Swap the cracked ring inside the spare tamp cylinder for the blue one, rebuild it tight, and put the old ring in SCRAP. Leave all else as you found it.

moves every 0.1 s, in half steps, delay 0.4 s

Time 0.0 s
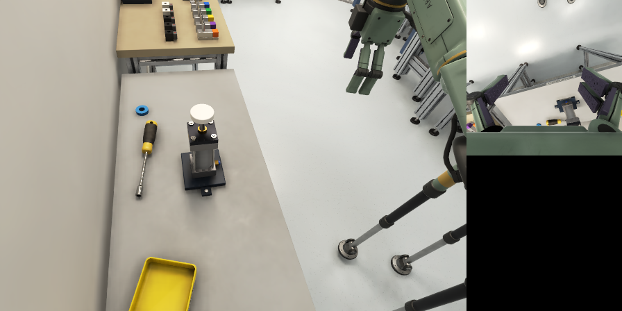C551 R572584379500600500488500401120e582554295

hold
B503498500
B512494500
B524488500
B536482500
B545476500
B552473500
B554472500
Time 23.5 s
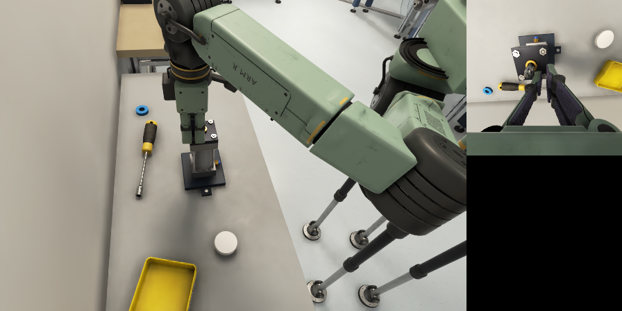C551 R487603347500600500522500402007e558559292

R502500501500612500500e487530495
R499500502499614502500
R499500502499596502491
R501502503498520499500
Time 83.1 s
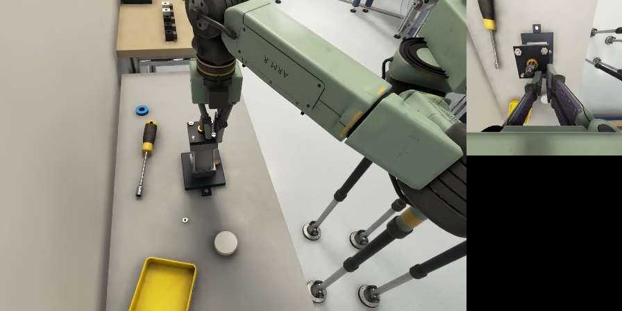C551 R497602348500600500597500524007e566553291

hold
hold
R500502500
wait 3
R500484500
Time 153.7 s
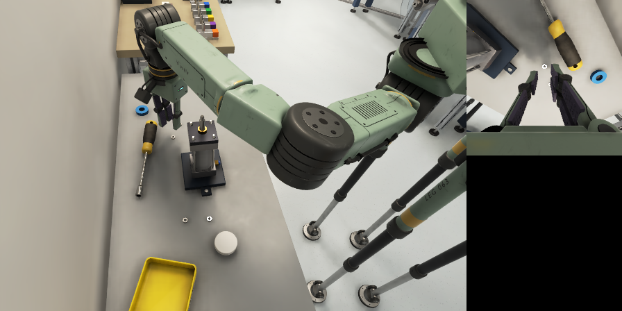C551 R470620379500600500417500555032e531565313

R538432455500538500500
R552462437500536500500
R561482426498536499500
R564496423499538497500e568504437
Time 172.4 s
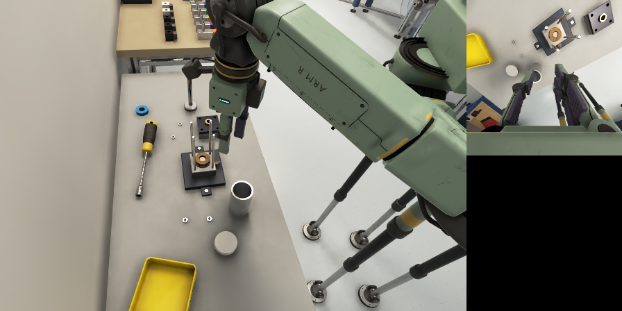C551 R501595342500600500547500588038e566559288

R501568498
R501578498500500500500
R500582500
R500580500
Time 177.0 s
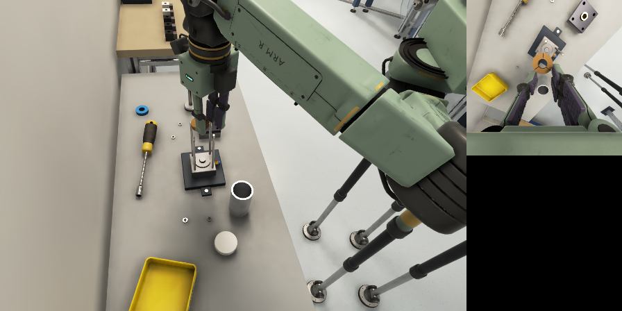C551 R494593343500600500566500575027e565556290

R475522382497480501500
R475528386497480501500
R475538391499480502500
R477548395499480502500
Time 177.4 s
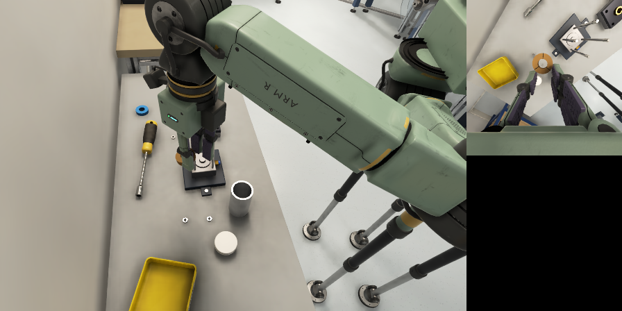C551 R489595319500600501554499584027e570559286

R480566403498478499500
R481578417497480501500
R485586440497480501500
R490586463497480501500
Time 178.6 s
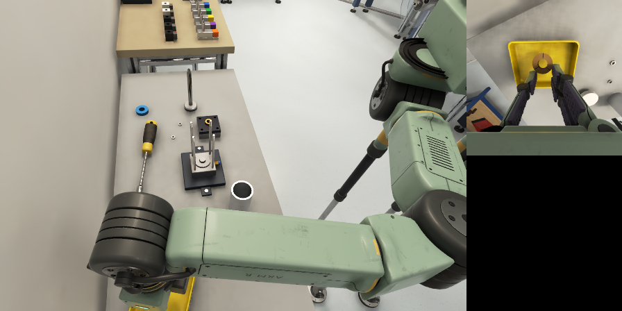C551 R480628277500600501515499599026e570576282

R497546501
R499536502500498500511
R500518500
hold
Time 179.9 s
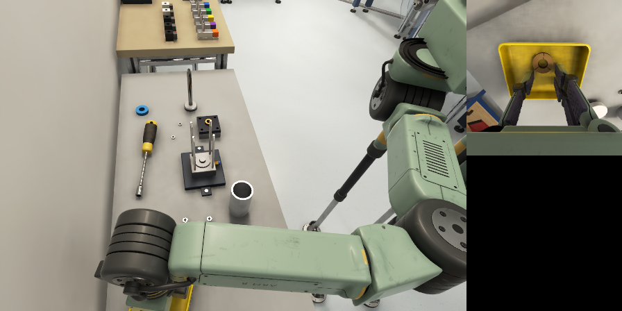C551 R479635277500600500514500599038e570580282

R473478604499516497500e461494518
R471486612501516498500
R469490615502516501500
R468492617502516501500
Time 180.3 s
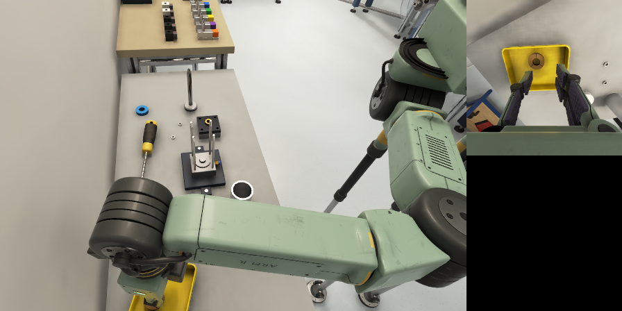C551 R477625285499600500523500597043e566574284

R469494615500516500500
R469496615500516500500
R470498618500516500500
R471500616502514501500
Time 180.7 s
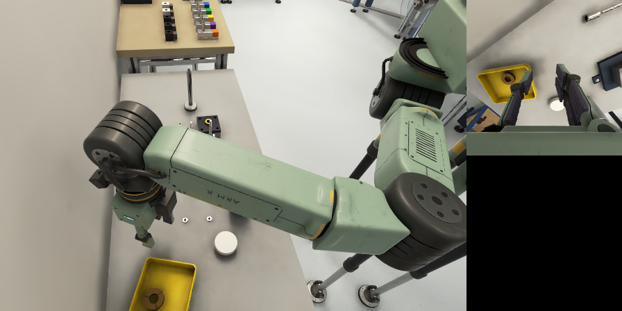C551 R471622310500600500534500594043e556573289

R470500618502514501500
R468500619500516500500
R468502617500516500500
R469504620502516501500
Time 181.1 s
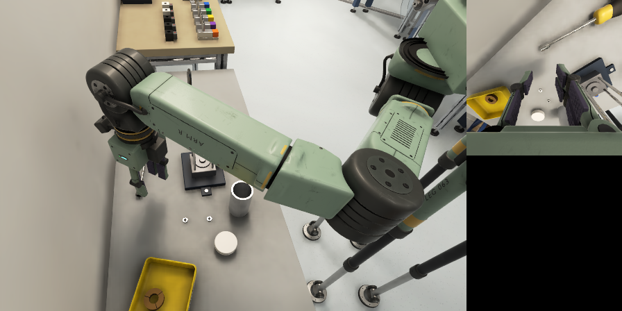C551 R464621336500600499545501589043e543572298

R470508618502516501500
R468510617500516500500
R470512614500516500500
R470518614502518501500
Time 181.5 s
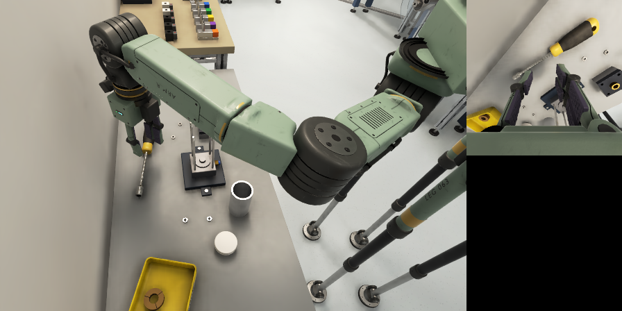C551 R457622362500600500555500583043e529571313

R476526591501516503500
R482530572501514503500
R490530540501510503500
R496530516502508501500
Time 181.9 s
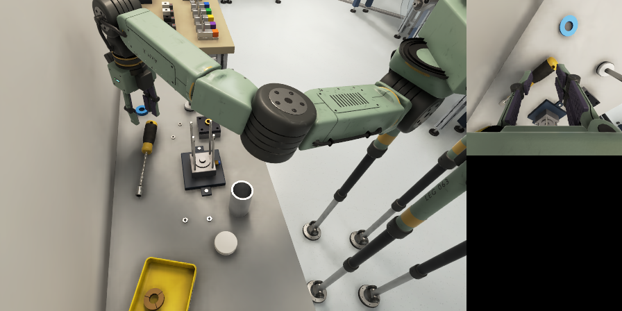C551 R451624387501600500565500576043e518573332

R498520504
hold
hold
hold
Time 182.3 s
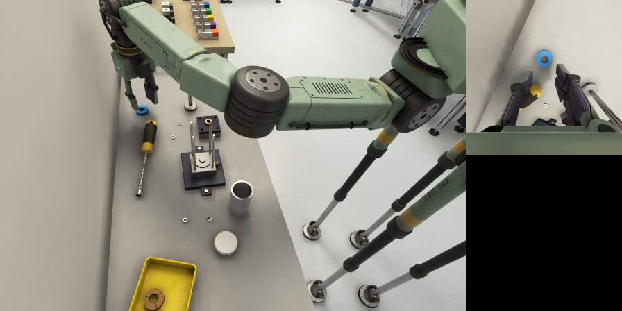C551 R447630400500600500572500569043e514576341

hold
R498514499
R498528499
R498532499
R498526499
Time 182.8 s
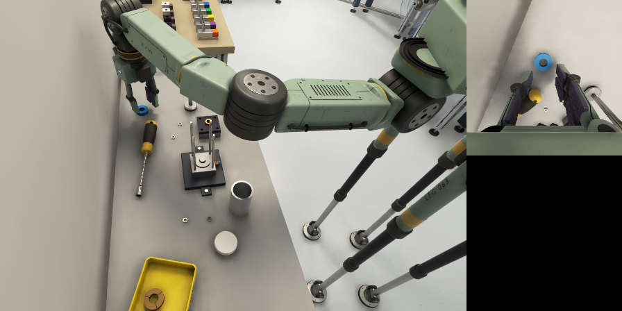C551 R447632401500600501573500568043e514577340

R500514500
hold
hold
R500500500500498500485
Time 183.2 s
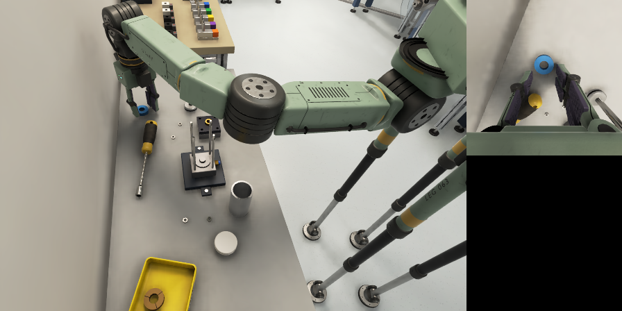C551 R447637400500600501573499568043e514580340

hold
hold
hold
hold
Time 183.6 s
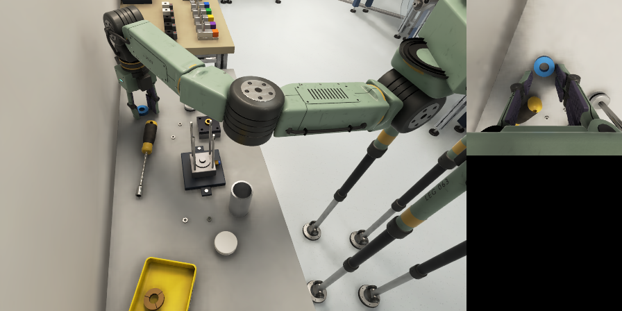C551 R447638400500600501573500569043e514580340

hold
R500500500500500500494
hold
hold
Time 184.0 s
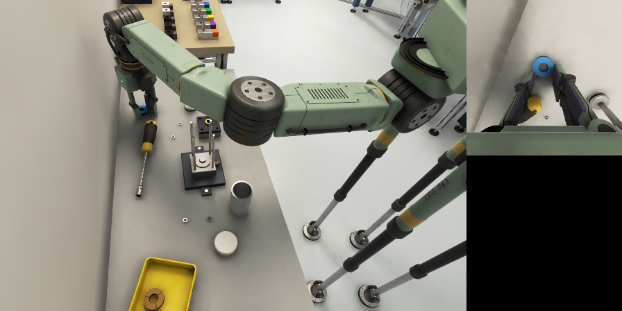C551 R447638400500600501572500569032e514580340

R501474498
R502446496
R509418491
R517400482
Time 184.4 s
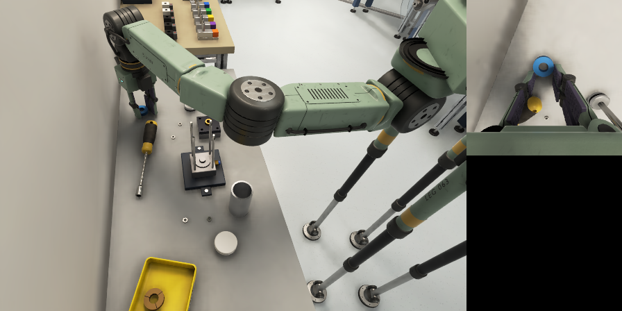C551 R447638400500600501572500569032e514580340

R531394467
R543402455
R555412441e538460439
R565428431e544470428
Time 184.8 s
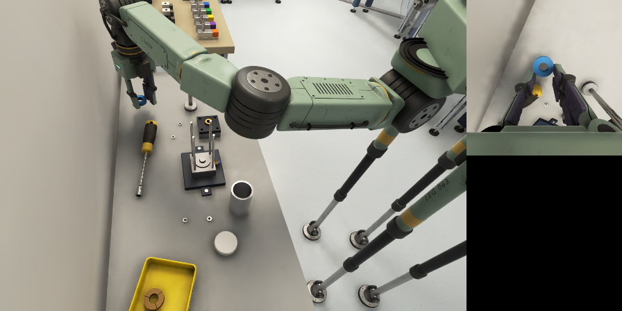C551 R448625399500600501572500569032e515575339

R572442421499502497500e553476419
R580454416
R583468413
R582478412
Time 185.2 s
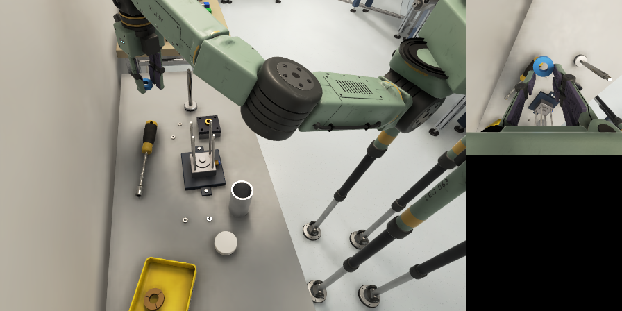C551 R458604388499600501572500569032e521564329

R585484410
R583490413e590494426
R574500422e594482440
R559508437
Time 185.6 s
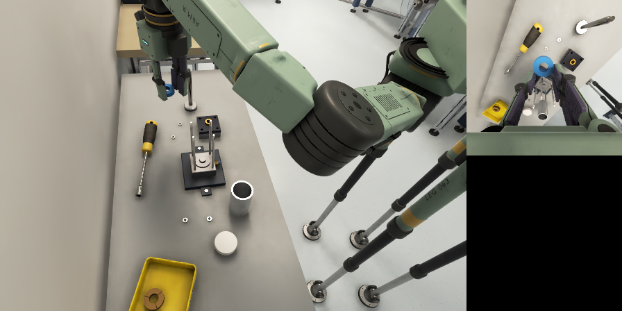C551 R478595368499600500573501568032e539559306

R535520460
R517534482
R506552494
R501566498
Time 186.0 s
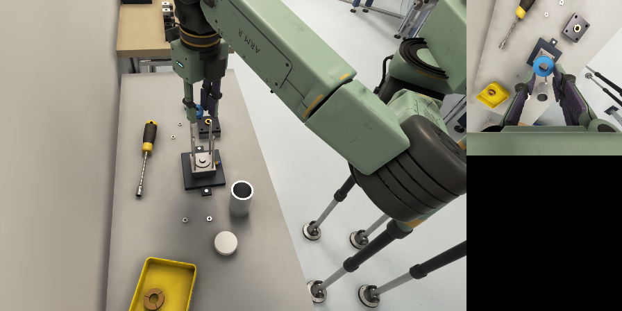C551 R493594351500600500573500568032e558558293

R500574500
R500574500
R500572500
R500570500
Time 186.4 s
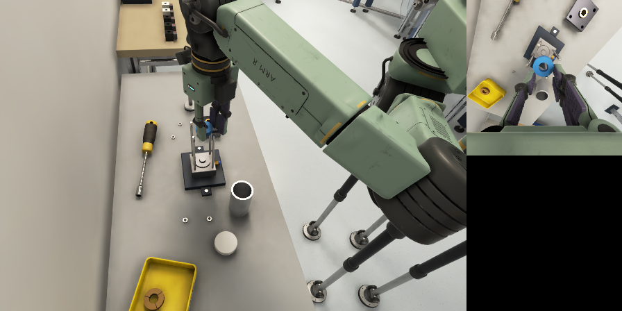C551 R496605349501600500573499568032e560563289

R499556502
R497538505
R498518504
hold
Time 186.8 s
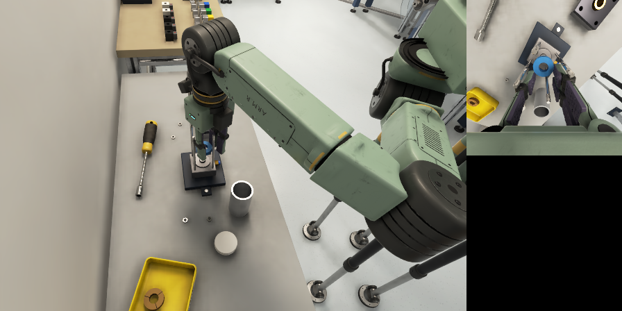C551 R496621349501600500573499568032e560571287

hold
hold
R497502501
R495504502
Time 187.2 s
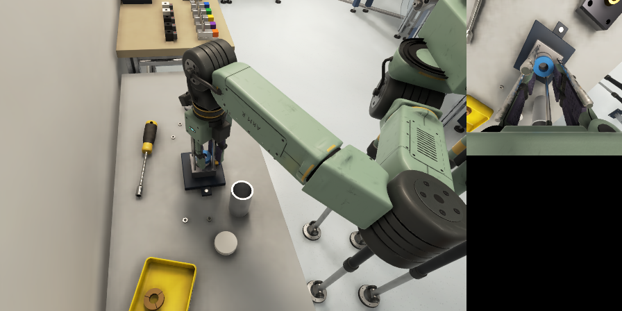C551 R495626349500600500573500568032e560573287

R496506503
R500506500
R500508500
R500508500500500500510
R500504500500500500506
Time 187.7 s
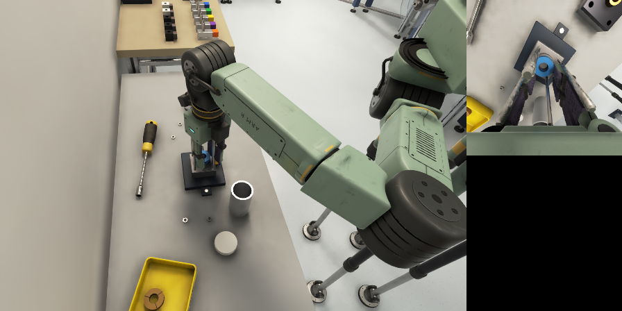C551 R495627350500600500573500568032e559573287

hold
hold
R496500498
hold
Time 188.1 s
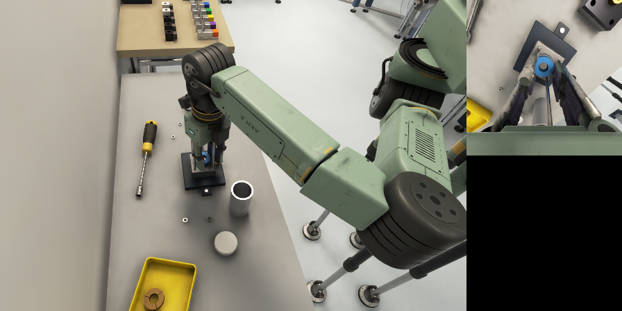C551 R495628350501600500573500568036e559574287

hold
R496476498
R496448498
R497418501
R499398502
R499398502
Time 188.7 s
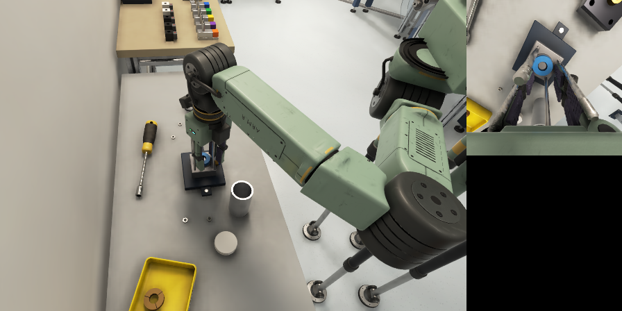C551 R495628350500600500573500568037e559573287

R499408502500498500524
R501430498500490500500
R508448493499480502500
R523474474500466500500
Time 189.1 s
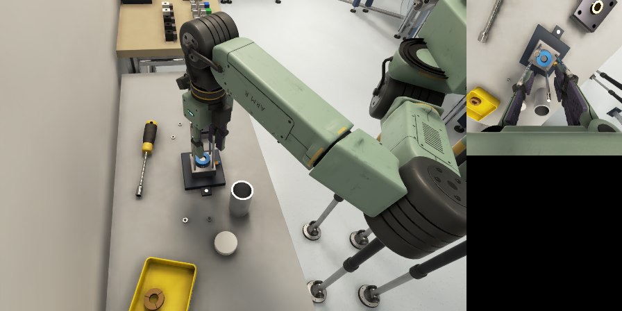C551 R495609349500600500573500569038e560564289

R540488456500454500500
R557500437500448500500
R568514430500448500500
R560536435501450498500
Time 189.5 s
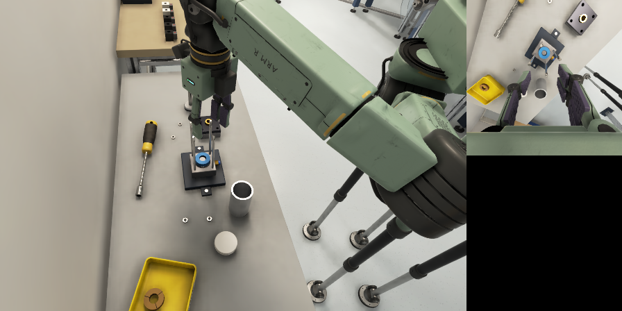C551 R495597349500600500567500574054e561558291

R549556447499448497500
R534574462499446497500
R522582476500448500500
R512570486500448500500
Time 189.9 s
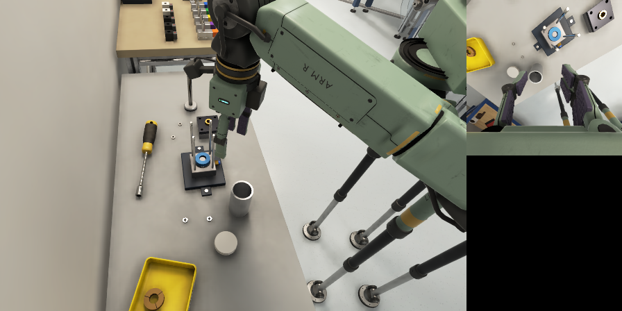C551 R507596337499600500536500593062e578557285

R505548496500452500500
R502524501500470500500
hold
hold
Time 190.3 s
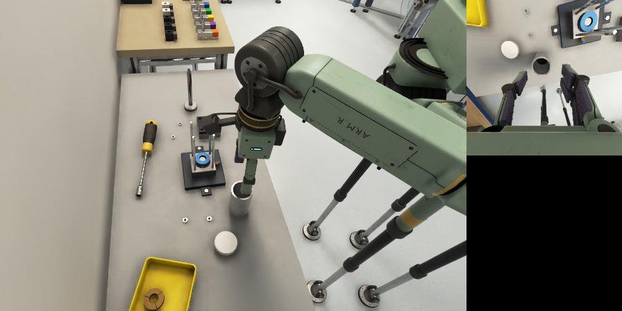C551 R515614327500600500492500600062e593561281

hold
hold
hold
R498504499
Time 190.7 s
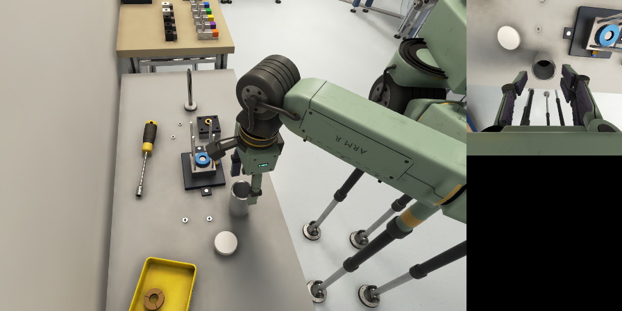C551 R516618327500600500474500596062e593561281

R499508497
R500508500
R502508501
R500510500
R500510500
R500510500
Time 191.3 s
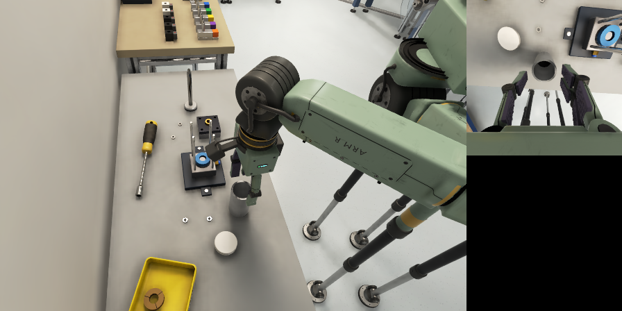C551 R516619327500600500474500597062e593561281

R500510500
R500510500
R500510500
R500510500
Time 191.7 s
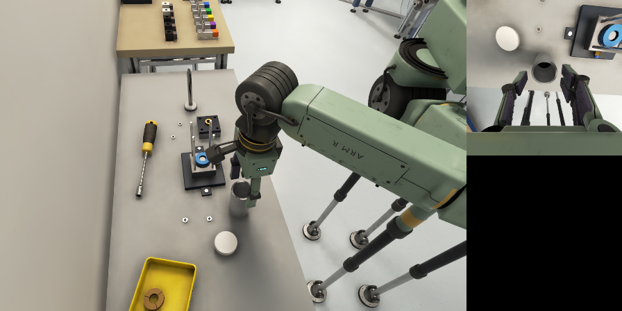C551 R516621327500600500474500597062e593562280

R500510500
R502510501
R502510501
R500510500
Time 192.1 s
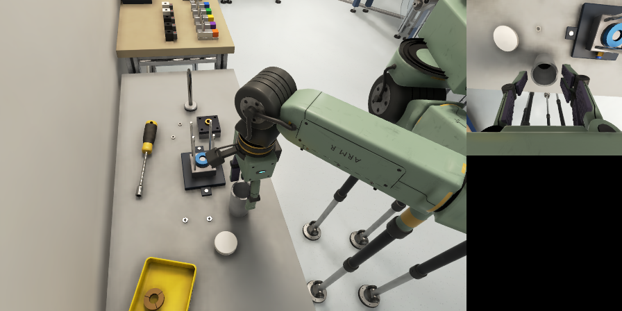C551 R516623327500600500474500597062e593563280

R498508499
hold
R500502500
hold
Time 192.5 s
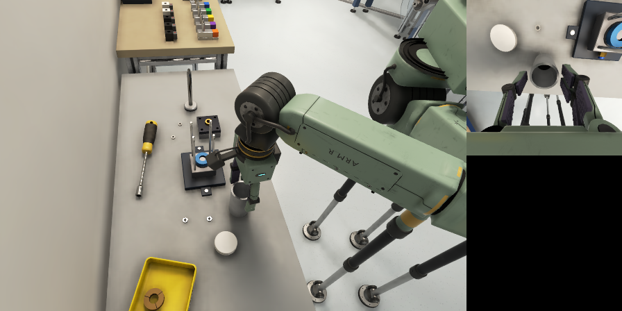C551 R516626327500600500474500597062e593564280

hold
R500500500500500500480
hold
R500498500
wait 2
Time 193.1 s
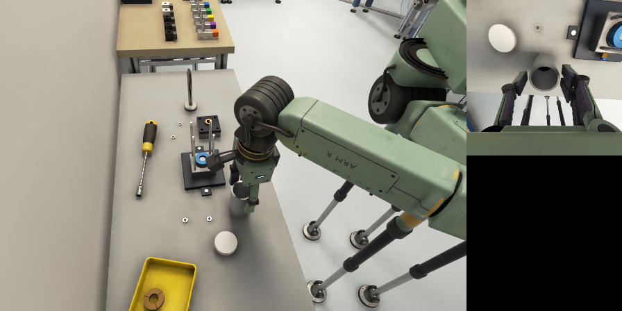C551 R516627327500600500474500597062e593564280

hold
hold
R500500500500500500494
hold
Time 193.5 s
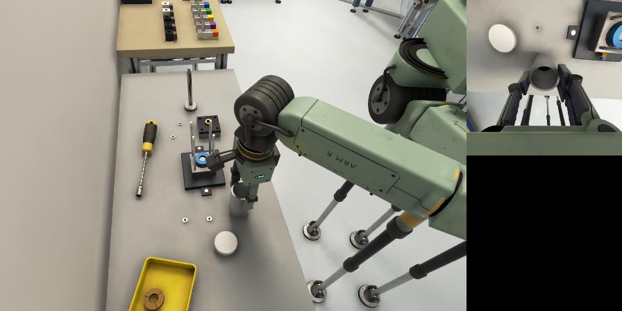C551 R516626327500600500474500597047e593564280

hold
hold
hold
R500476500
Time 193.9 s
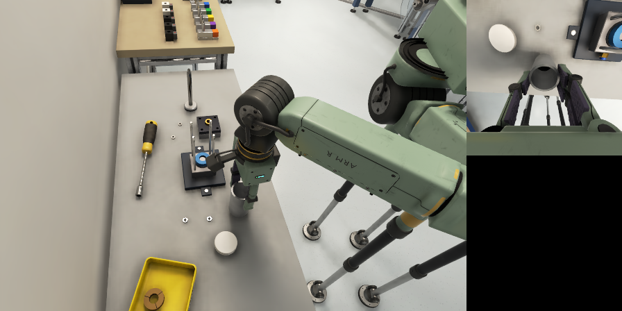C551 R516626327500600500474500597047e593564280

R499450502
R496420503
R493400508
R487390516e479456518
R478388524e456470517
R467398537e431484517
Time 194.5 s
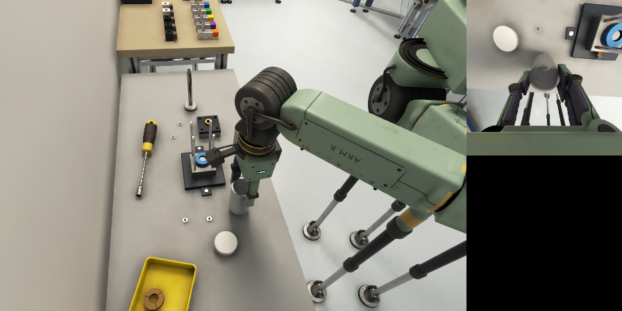C551 R516619327500600500474500597047e593560281

R457412550e412490523
R444432565e401488533
R435456574
R439482571
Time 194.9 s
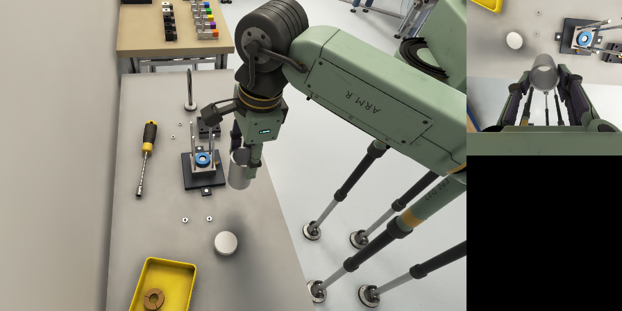C551 R512595331500600500474500597047e585553285

R449498561
R465516540
R481530519
R494548506
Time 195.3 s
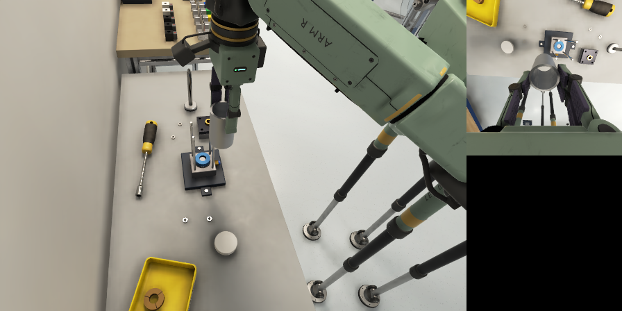C551 R500582345501600500474500597047e565548293

R499562502
R500570500
R500572500
R500572500
